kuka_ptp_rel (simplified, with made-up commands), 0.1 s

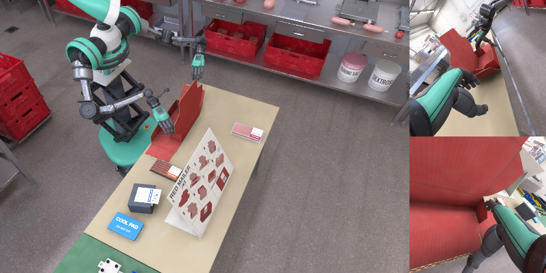R joints 39 42 -44 110 14 -85 77, 548 -211 853, 14 6 -99, 86 -51 9, 96, tips 14 -37 106, 22 132 105, 4 129 109, -13 131 104, -31 125 83. L joints 43 40 -22 90 90 -79 -52, 532 181 931, 7 -23 -97, -27 93 -24, 55, tips 15 -12 125, 21 -81 125, 4 -82 125, -13 -83 122, -28 -84 109. Torso joints 248. Base. Camera 1221 -1162 2119, -27 59 -77, 90 43 1

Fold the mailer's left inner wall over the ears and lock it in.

R: PTP_REL {A1 0.01, A2 -0.02, A3 -0.02, A4 0.04, A5 -0.03, A6 -0.06, A7 0.02}
R: SET_index({index_x -0.1, index_y -1.2, index_z 0.1})
L: PTP_REL {A1 -0.66, A2 -1.14, A3 -0.76, A4 -0.50, A5 -0.91, A6 1.38, A7 -0.60}
L: GRIP(54.9)
